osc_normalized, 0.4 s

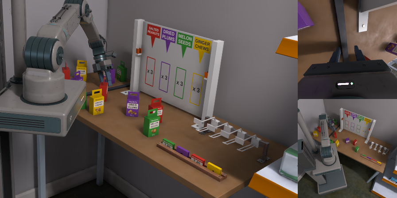R 204 588 34, 32 -30 -90, 65 -63 44, 44. Base. Camera 458 -1290 707, -2 93 -36, 100 5 8

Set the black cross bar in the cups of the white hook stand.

[-0.012, -0.036, 0.005, 0.275, 0.285, 0.002, 0.19, 0.000, 0.000, 0.000]
